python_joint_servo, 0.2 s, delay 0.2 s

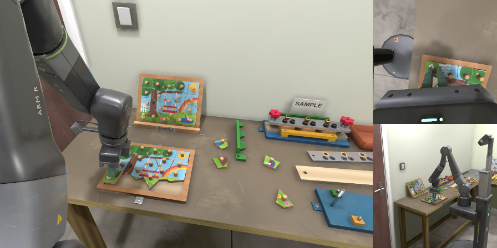R joints -17 35 111 21 35 -106, 397 88 850, -5 20 -98, 97 25 0, 10. Torso joints 449. Base. Camera 27 -186 1331, 79 12 -60, 16 -99 2
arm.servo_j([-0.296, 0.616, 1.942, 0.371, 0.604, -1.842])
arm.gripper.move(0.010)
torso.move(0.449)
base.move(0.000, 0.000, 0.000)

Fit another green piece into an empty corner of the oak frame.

arm.servo_j([-0.293, 0.635, 1.938, 0.378, 0.593, -1.862])
arm.gripper.move(0.000)
